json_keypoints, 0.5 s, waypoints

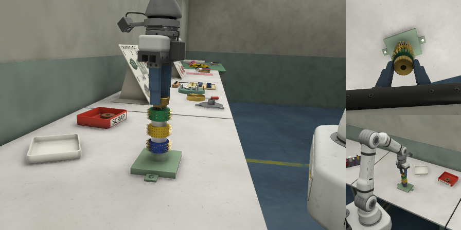R 467 147 153, 0 0 -100, 11 -99 0, 38. Camera 196 607 254, 45 -86 -25, -88 -47 4
{"arm": {"points": [467.9, 147.3, 273.1, 464.2, 176.1, 153.2, 470.7, 118.7, 153.1]}}

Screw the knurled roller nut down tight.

{"arm": {"points": [467.7, 147.2, 273.0, 468.9, 157.2, 153.0, 465.7, 137.5, 153.0]}}
